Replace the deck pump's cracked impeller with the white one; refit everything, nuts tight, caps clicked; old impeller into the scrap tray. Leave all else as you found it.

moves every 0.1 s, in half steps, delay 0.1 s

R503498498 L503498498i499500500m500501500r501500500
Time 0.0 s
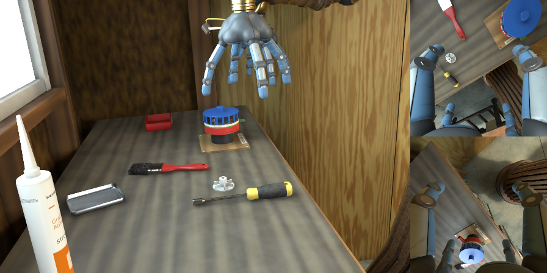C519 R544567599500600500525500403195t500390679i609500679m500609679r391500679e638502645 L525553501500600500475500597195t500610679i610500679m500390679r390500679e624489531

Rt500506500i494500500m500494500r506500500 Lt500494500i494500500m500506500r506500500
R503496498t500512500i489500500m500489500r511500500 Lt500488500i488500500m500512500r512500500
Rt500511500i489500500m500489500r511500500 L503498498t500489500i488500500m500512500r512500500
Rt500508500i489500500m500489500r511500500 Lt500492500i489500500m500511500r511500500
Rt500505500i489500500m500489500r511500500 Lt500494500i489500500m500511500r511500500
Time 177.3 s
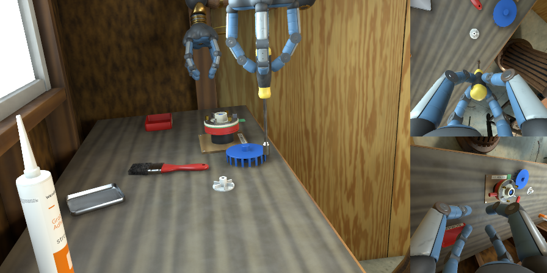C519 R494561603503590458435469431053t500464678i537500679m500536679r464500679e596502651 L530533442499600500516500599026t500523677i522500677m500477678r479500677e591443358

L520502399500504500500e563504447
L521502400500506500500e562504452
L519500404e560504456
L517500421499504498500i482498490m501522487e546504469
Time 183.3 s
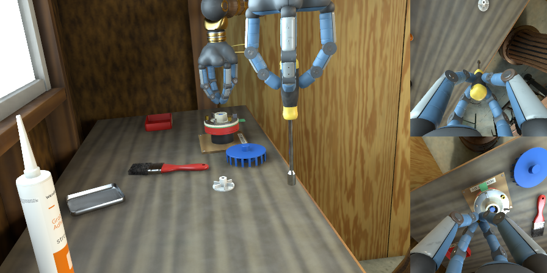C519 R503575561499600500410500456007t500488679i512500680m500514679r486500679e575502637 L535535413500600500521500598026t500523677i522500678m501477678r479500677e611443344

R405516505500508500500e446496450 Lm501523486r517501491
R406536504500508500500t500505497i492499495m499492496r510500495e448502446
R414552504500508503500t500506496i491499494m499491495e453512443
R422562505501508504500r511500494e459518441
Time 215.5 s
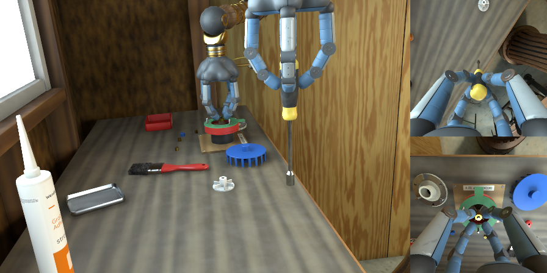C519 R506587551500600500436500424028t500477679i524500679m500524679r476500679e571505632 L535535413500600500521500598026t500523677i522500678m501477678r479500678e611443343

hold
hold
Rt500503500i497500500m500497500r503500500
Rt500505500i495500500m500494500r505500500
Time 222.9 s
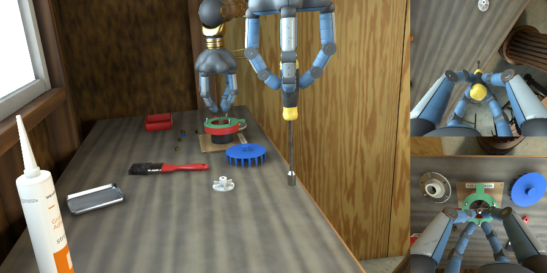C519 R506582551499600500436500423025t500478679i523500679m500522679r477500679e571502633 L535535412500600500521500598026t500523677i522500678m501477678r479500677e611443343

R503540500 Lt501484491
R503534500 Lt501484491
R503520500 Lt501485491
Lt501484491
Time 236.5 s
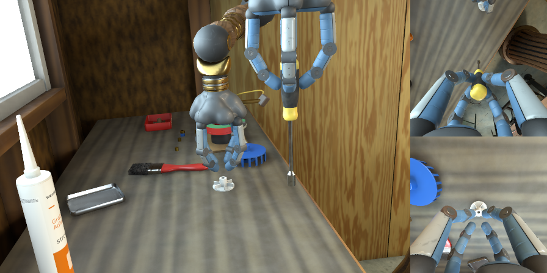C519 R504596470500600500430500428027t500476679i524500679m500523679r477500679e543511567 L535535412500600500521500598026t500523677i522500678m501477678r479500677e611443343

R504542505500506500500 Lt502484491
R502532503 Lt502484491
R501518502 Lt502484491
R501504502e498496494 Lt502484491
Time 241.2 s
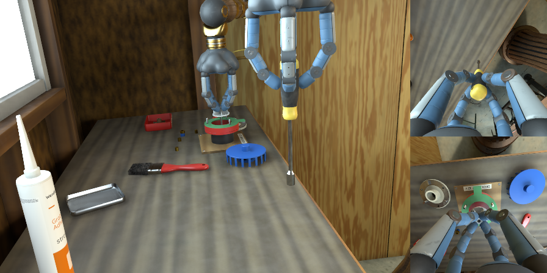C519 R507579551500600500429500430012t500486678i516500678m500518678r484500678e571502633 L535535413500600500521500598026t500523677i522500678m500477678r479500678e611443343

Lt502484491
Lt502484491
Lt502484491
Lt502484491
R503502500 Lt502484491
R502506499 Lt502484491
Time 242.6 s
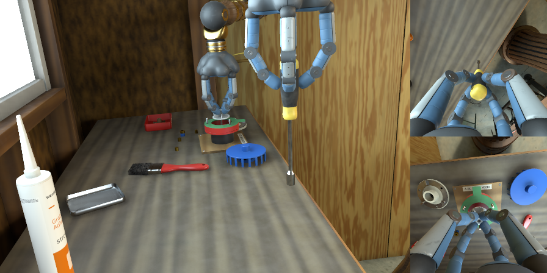C519 R507582551500600500428500430012t500486678i516500678m500518678r484500678e571503633 L535535413500600500521500598026t500523677i522500678m501477678r479500678e611443343

R501498502 Lt502484491
R501502502 Lt502484491
R502506499 Lt502484491
R503508498 Lt502484491
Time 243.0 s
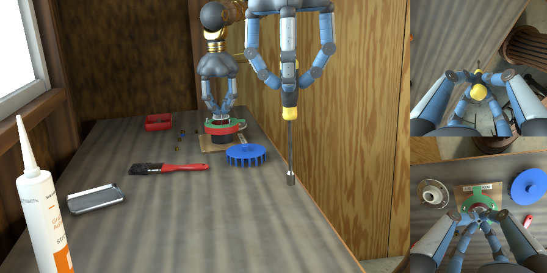C519 R506582551500600500428500430012t500486678i515500678m500517678r484500678e572504633 L535535413500600500521500598026t500523677i522500678m501477678r479500678e611443343

R504506499 Lt502484491
R503504500 Lt502484491
Lt502484491
Lt502484491
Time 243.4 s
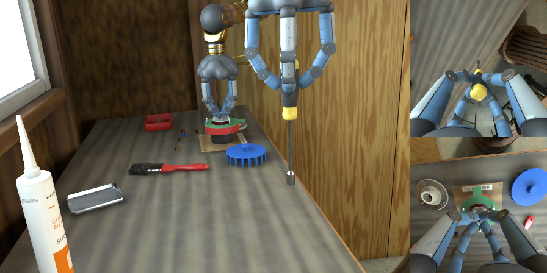C519 R507584551500600500428500430012t500486678i515500678m500517678r484500678e572505633 L535535413500600500521500598026t500523677i522500678m501477678r479500678e611443343

Lt502484491m501524486
Lt502484491
R503510500 Lt502484491
R503524500 Lt502484491
R503530500 Lt502484491
R502528499t500511493i487501492m499482489r514501492 Lt502484491
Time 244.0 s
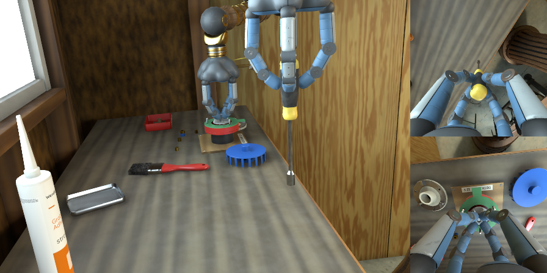C519 R507586551500600500429500430012t500486678i515500678m500518678r484500678e572506632 L535535413500600500521500598026t500523677i522500678m501477678r479500678e611443343

R502518499t500505497i494500497m500492496r506501497 Lt502484491
R503506500t500499500i501500500m500501500r499500500 Lt502484491
Rt500499500r499500500 Lt502484491
Rt500498500i502500500m500502500r499500500 Lt502484491
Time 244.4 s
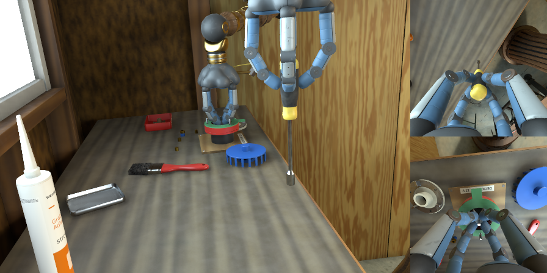C519 R506590551500600500429500430014t500485678i516499678m500518678r483500678e573508632 L535535413500600500521500598026t500523677i522500678m501477678r479500678e611443343

Rt500498500i502500500m500502500r498500500 Lt502484491
Rt500496500i504501500m500504500r496500500 Lt502484491
Rt500496500i505501500m500504500r497500499 Lt502484491
Rt500496500m500504500r499500499 Lt502484491
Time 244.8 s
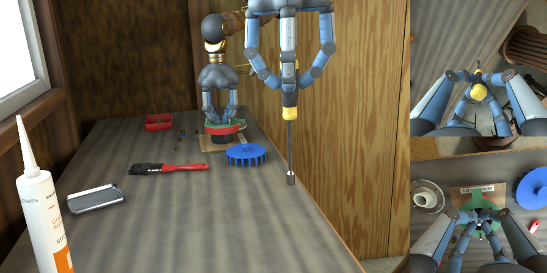C519 R506590551500600500429500430020t500482677i518498677m500521678r479500678e573508632 L535535413500600500521500598026t500523677i522500678m501477678r479500678e611443344

Rt500497501i506502501m500504501 Lt502484491
Lt502484491
Rt500498501i505503502 Lt502484491
Ri504503502 Lt502484491
Rt500496502i506503503m500503502r498500502 Lt502484491
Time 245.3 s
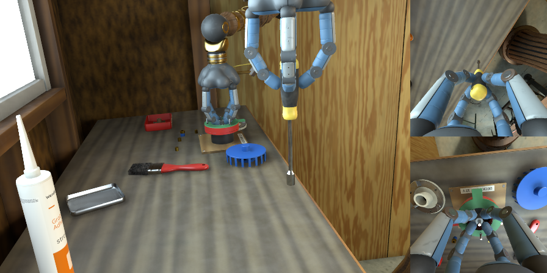C519 R507590551500600500429500430025t500480678i522498678m500524678r479500678e573508632 L535535413500600500521500598026t500523677i522500678m501477678r479500678e611443344

Rt500499501i502502501m500499500r500500501 Lt502484491
R503498500t500503498i495502497m500493497r506500497 Lt502484491
Rt500508496i488502494m500487494r513500493 Lt502484491
Rt500508496i487501494m500487494r513500493 Lt502484491
Rt500506497r509500495 Lt502484491
Rt500504498 Lt502484491
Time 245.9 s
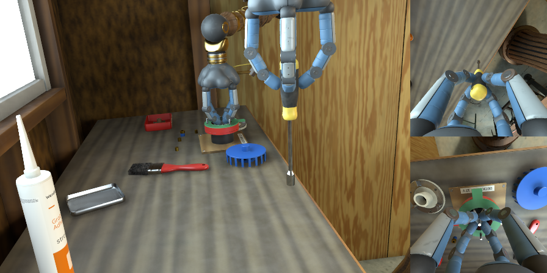C519 R506590551500600500429500430014t500485675i516499675m500518676r484499675e573508632 L535535412500600500521500598026t500523677i522500678m501477678r479500678e611443343

Ri493502496 Lt502484491
Rt500502499i496501498m500495497r504501498 Lt502484491
Rt500500499i499500500m500499500r501500500 Lt502484491
Rt500499500i501500500m500501500r499500500 Lt502484491
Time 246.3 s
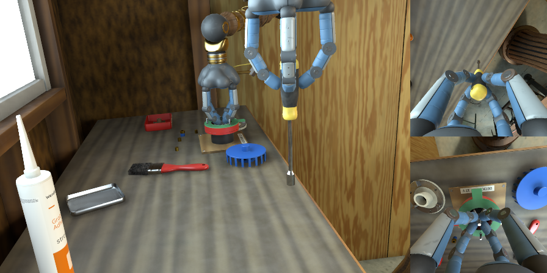C519 R507590551500600500429500430014t500485675i516499675m500518676r484499675e573508632 L535535412500600500521500598026t500523677i522500678m501477678r479500678e611443343

Rt500498500i502500500m500501500r499500500 Lt502484491
Rt500497500i502500499m500502499r498500499 Lt502484491
Ri502500500 Lt502484491
Ri502500500 Lt502484491
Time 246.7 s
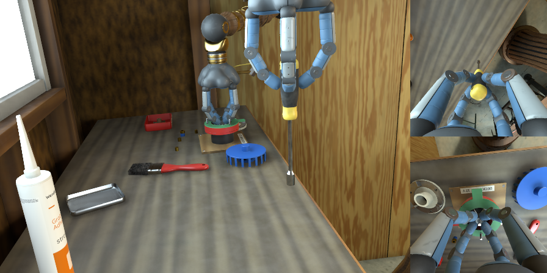C519 R507590551500600500429500430019t500482675i518499675m500521676r482499675e573508632 L535535413500600500521500598026t500523677i522500678m501477678r479500678e611443343

Lt502484491
Ri502500500m500499500 Lt502484491
Lt502484491
Lt502484491
Ri501500501 Lt502484491
Lt502484491
Lt502484491
Lt502484491
Ri500501500 Lt502484491
Lt502484491
Lt502484491
Lt502484491
R502492499 Lt502484491
R502478499i499501500 Lt502484491
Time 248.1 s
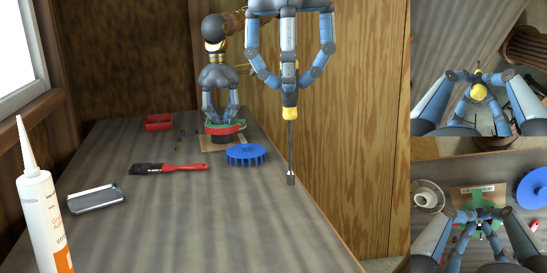C519 R507590551500600500429500430019t500481675i520499675m500520676r481499675e573508632 L535535413500600500521500598026t500523677i522500678m501477678r479500678e611443343

R503466498t500499501i500501501m500501501r499500501 Lt502484491
R502456499t500496502i502501502m500503502r496501502 Lt502484491
R495452506t500494504i505501503m500505503r494501504 Lt502484491
R479454518t500495503 Lt502484491
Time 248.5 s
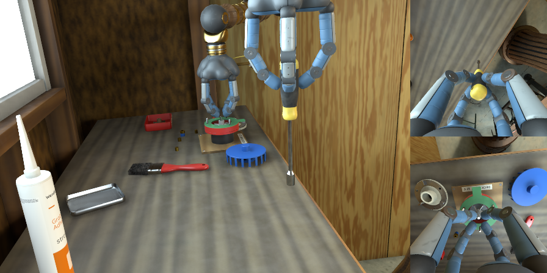C519 R506581551500600500429500430026t500478677i522500677m500523678r478500677e572504633 L535535412500600500521500598026t500523677i522500678m501477678r479500678e611443343

R456466532500498500500 Lt502484491
R434484548500494500500e479472495 Lt502484491
R419502559500492500500r499500500e477476489 Lt502484491
R413518561498492501500e476488481 Lt502484491
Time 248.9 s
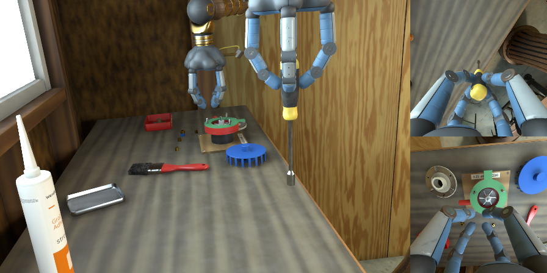C519 R492577561500600500431500427030t500475679i525500679m500525679r475500679e569499633 L535535413500600500521500598026t500523677i522500678m501477678r479500678e611443343

R417532559498494501500e474496474 Lt502484491
R421542558501494502500 Lt502484491
R435548547502494503500 Lt502484491
R458550531501496504500 Lt502484491
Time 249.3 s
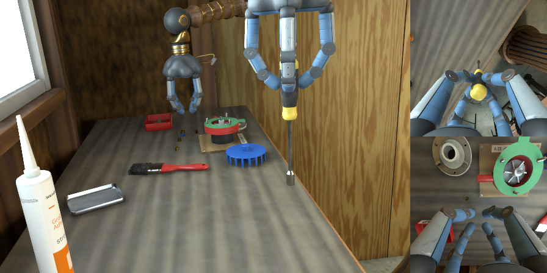C519 R475586573501600499435500424031t500475679i525500679m500525679r475500679e563499627 L534535413500600500521500598026t500523677i522500678m501477678r479500678e611443343

R480540517 Lt502484491
R495520506 Lt502484491
Lt502484491
Lt502484491
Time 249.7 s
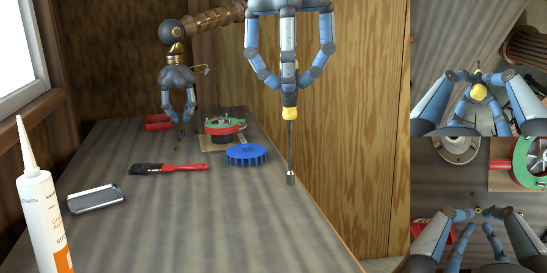C519 R472592576500600499435499424031t500475679i525500679m500525679r475500679e563502625 L535535413500600500521500598026t500523677i522500678m501477678r479500678e611443343

Lt502484491
Lt502484491
Lt502484491
Lt502484491
Lt502484491
Lt502484491
Lt502484491
R503496500 Lt502484491
R504490502 Lt502484491
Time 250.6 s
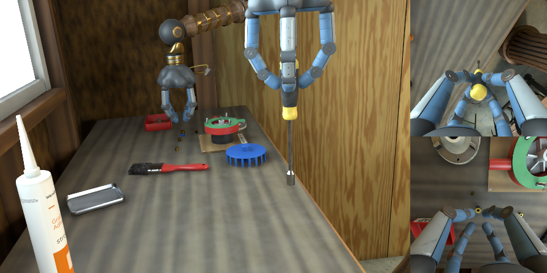C519 R472592576499600499435499424031t500475679i525500679m500525679r475500679e563502625 L535535413500600500521500598026t500523677i522500678m501477678r479500678e611443343

R504488502 Lt502484491
Lt502484491
R503498500 Lt502484491
Lt502484491
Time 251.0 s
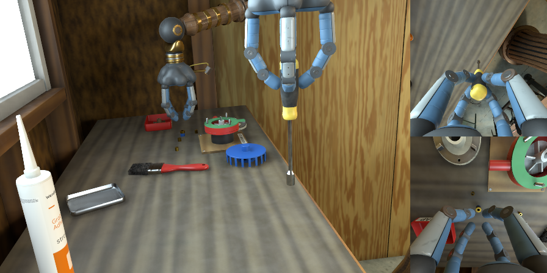C519 R472591576499600499435499424031t500475679i525500679m500525679r475500679e563501626 L535535413500600500521500598026t500523677i522500678m501477678r479500678e611443343

Lt502484491
Lt502484491
Lt502484491
Lt502484491
Lt502484491
Lt502484491
Lt502484491
R503506500 Lt502484491
R503522500 Lt502484491
R504536499 Lt502484491
R503544498e492518479 Lt502484491
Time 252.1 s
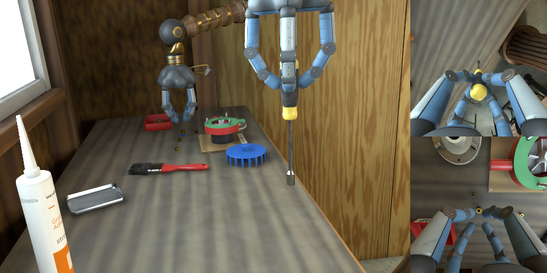C519 R472594576499600499435499424031t500475679i525500679m500525679r475500679e564504624 L535535413500600500521500598026t500523677i522500678m501477678r479500678e611443343

R502544499e489514478 Lt502484491
R502538499 Lt502484491
R503526500500500500500 Lt502484491
R503510500 Lt502484491
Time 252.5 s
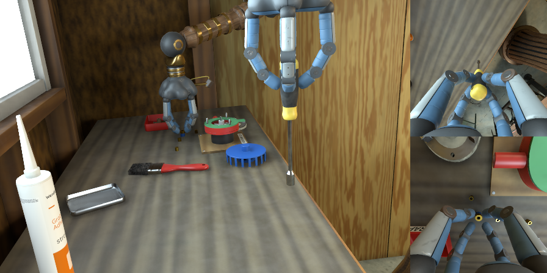C519 R472603576500600499435499424031t500475679i525500679m500525679r475500679e563506622 L535535413500600500521500598026t500523677i522500678m501477678r479500678e611443343

Lt502484491
R504498499t500503500i498500500m500498500r502500500 Lt502484491
Rt500508500i493500500m500492500r508500500 Lt502484491
R503498500t500507500i494500500m500494500r506500500 Lt502484491
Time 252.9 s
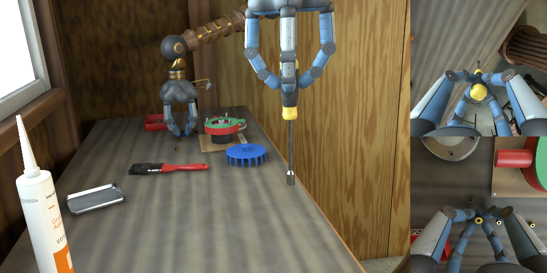C519 R472605576500600499435499424028t500477679i524500679m500524679r476500679e563507622 L535535413500600500521500598026t500523677i522500678m501477678r479500678e611443343

Rt500504498i494500498m500493497r507500497 Lt502484491
Rt500502500i499500500m500498500r502500500 Lt502484491
Rt500504500i496500500m500496500r504500500 Lt502484491
Ri497500501 Lt502484491
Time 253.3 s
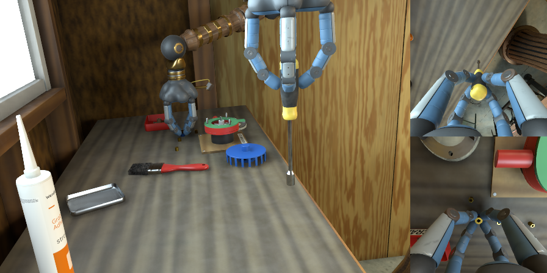C519 R472605576500600499435499424016t500483679i519500678m500518678r482500678e563507622 L535535413500600500521500598026t500523677i522500678m501477678r479500678e611443343

Rt500500499i496500500m500499500r504500500 Lt502484491
Rt500504497i495500496m500494496r506500496 Lt502484491
Rt500509495i489500493m500487493r512500493 Lt502484491
Rt500513493i484500489m500482489r517500489 Lt502484491
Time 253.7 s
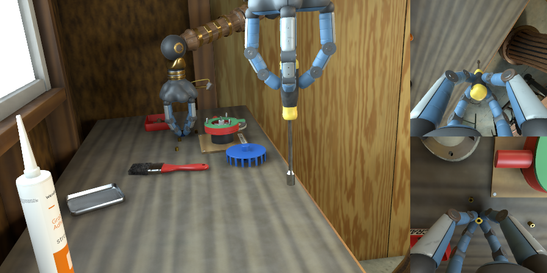C519 R472605576500600499435499424013t500484678i517500678m500517678r484500679e563507622 L535535413500600500521500598026t500523677i522500678m501477678r479500678e611443343

Ri484500491m500483490 Lt502484491
Rt500511494 Lt502484491
Lt502484491
Lt502484491
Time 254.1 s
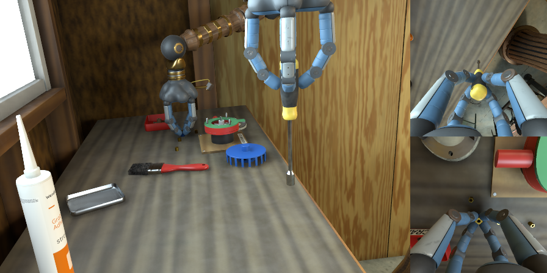C519 R472605576500600499435499424011t500485678i516500678m500516678r485500678e563507622 L535535413500600500521500598026t500523677i522500678m501477678r479500678e611443343

Lt502484491
R503488500 Lt502484491
R503474500 Lt502484491
R508454497 Lt502484491
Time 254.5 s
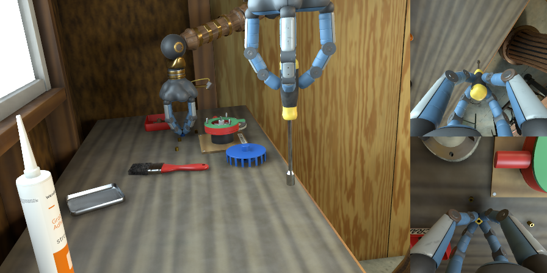C519 R472602576500600499435499424011t500485678i516500678m500516678r485500678e563506623 L535535413500600500521500598026t500523677i522500678m501477678r479500678e611443343

R515436489 Lt502484491
R531422478e501466522 Lt502484491
R548418465 Lt502484491
R566426454 Lt502484491
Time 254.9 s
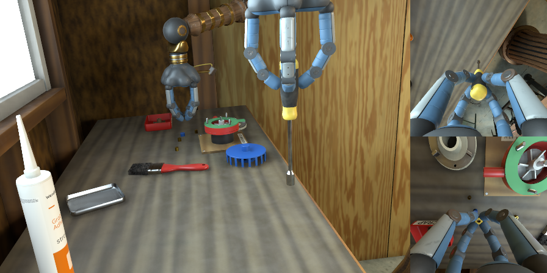C519 R478587572499600500435499424011t500485678i516500678m500516678r485500678e566500629 L535535413500600500521500598026t500523677i522500678m501477678r479500678e611443343

R577438446 Lt502484491
R583454441 Lt502484491
R587470436e508500507 Lt502484491
R586496437e504510499 Lt502484491
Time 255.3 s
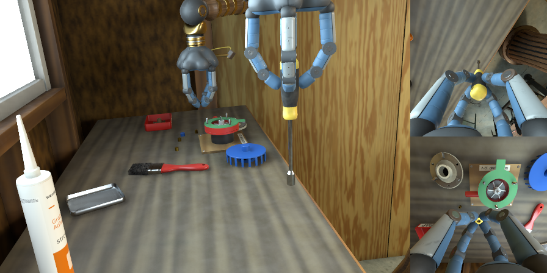C519 R495576559498600500435499424011t500485678i516500678m500516678r485500678e570499634 L535535413500600500521500598026t500523677i522500678m501477678r479500678e611443343

R577518446e504522492 Lt502484491
R551534465 Lt502484491
R523536483 Lt502484491
R506524495 Lt502484491
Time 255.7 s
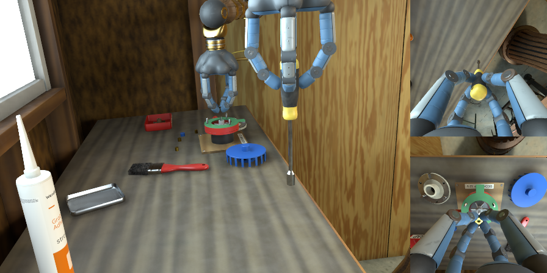C519 R506582551499600500435499424011t500485678i516500678m500516678r485500678e572504633 L535535412500600500521500598026t500523677i522500678m501477678r479500678e611443343

R503508500 Lt502484491
Lt502484491
Lt502484491
Lt502484491
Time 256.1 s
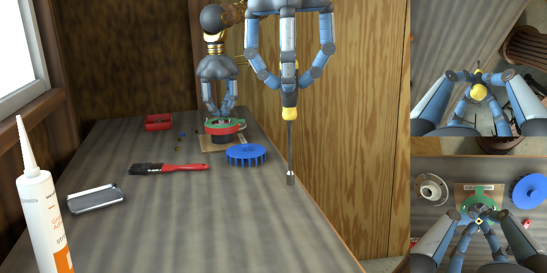C519 R506583551500600499435499424011t500485678i516500678m500516678r485500678e572504633 L535535413500600500521500598026t500523677i522500678m501477678r479500678e611443343

R503502500 Lt502484491
R503508500 Lt502484491
R502508499 Lt502484491
R502506499 Lt502484491
Lt502484491
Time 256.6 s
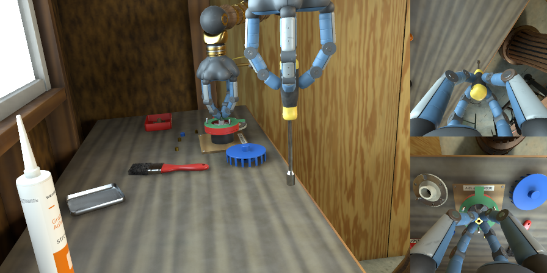C519 R506585551500600499435499424011t500485678i516500678m500516678r485500678e572505632 L535535413500600500521500598026t500523677i522500678m501477678r479500678e611443343

Lt502484491
R504498499 Lt502484491
Lt502484491
R504500502 Lt502484491
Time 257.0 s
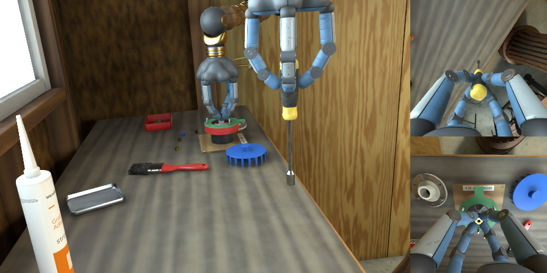C519 R506585551500600499435499424011t500485678i516500678m500516678r485500678e572505632 L535535413500600500521500598026t500523677i522500678m501477678r479500678e611443343

R502500503 Lt502484491
R501500502 Lt502484491
R500504500 Lt502484491
R502508499 Lt502484491
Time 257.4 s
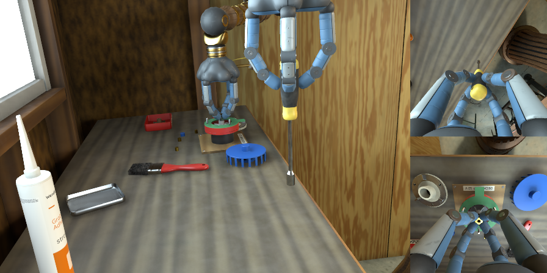C519 R506586551500600499435499424011t500485678i516500678m500516678r485500678e572506632 L535535413500600500521500598026t500523677i522500678m501477678r479500678e611443343

Lt502484491
Lt502484491
Lt502484491
Lt502484491
R503500500i485499491m501483490r515501491 Lt502484491
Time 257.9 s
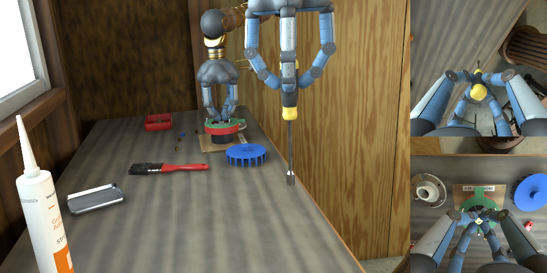C519 R506587551500600499435499424011t500485678i516500678m500516678r485500678e572506632 L535535413500600500521500598026t500523677i522500678m501477678r479500678e611443343

R503506500 Lt502484491
R503510500t500507496i490499494m500489494r510500494 Lt502484491
Rt500502499i498500499m500497499r502500499 Lt502484491
Rt500499500i501501500m499501500r499500500 Lt502484491
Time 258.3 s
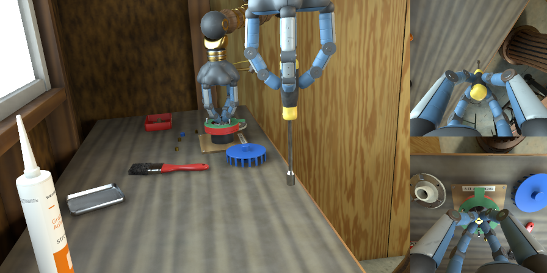C519 R506589551500600499435499424012t500485678i516500678m500516678r485500678e573507632 L535535413500600500521500598026t500523677i522500678m501477678r479500678e611443343

Rt500499500m500501500r499500500 Lt502484491
Rt500498500i502500500m500502500r498500500 Lt502484491
Rt500498499m500502499r498500499 Lt502484491
R502500499t500494500i506500500m500506500r495500500 Lt502484491
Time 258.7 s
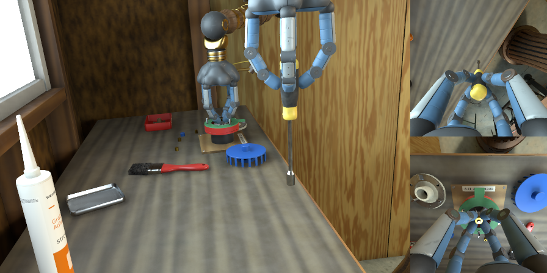C519 R506589551500600499435499424017t500482678i519500678m500519678r482500678e573507632 L535535413500600500521500598026t500523677i522500678m501477678r479500678e611443343

Ri505500500m500505500r495500500 Lt502484491
Rt500496501 Lt502484491
R503498500r497500501 Lt502484491
Ri501500501 Lt502484491
Rt500499500 Lt502484491
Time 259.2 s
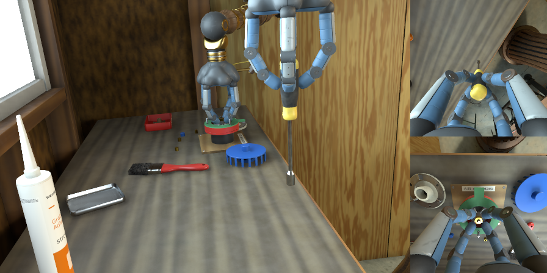C519 R506589551500600499435499424028t500476679i524500679m500524678r477500679e573507632 L535535413500600500521500598026t500523677i522500678m501477678r479500678e611443343

Lt502484491
Lt502484491
Lt502484491
R503490500 Lt502484491
R503470500 Lt502484491
R500452503e487474502 Lt502484491
R489448508e482466503 Lt502484491
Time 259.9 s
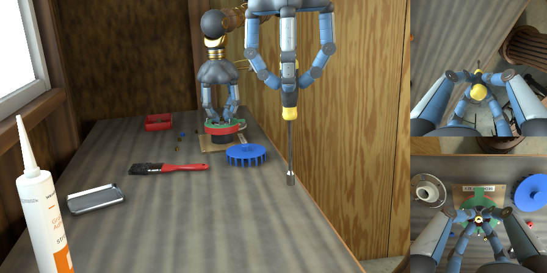C519 R506585551500600499435499424028t500476679i524500679m500524678r477500679e572504633 L535535413500600500521500598026t500523677i522500678m501477678r479500678e611443343

R474454519e483472500 Lt502484491
R453468534e485478496 Lt502484491
R440484547e482480493 Lt502484491
R430500554 Lt502484491
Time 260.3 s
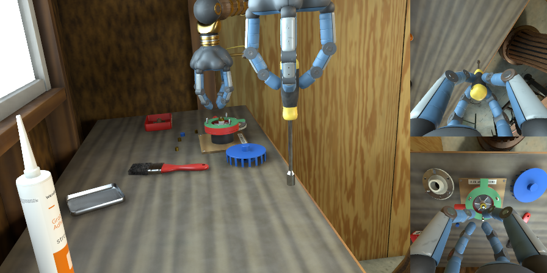C519 R498576556500600499435499424028t500476679i524500679m500524678r477500679e569498634 L535534412500600500521500598026t500523677i522500678m501477678r479500678e611443343

R427512553 Lt502484491
R427522553 Lt502484491
R431532551 Lt502484491
R439544545 Lt502484491
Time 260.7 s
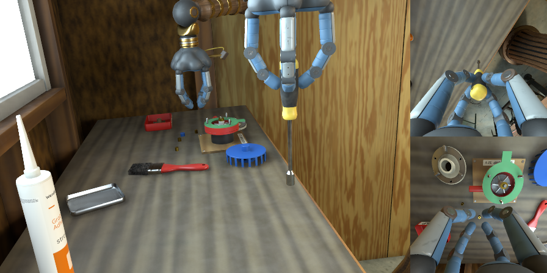C519 R482580568501600499435500424028t500476679i524500679m500524678r476500679e566498630 L535535413500600500521500598026t500523677i522500678m501477678r479500678e611443343

R450552537e476510468 Lt502484491m500523486
R469550525 Lt502484491
R485538513 Lt502485491
R498520504 Lt502485491
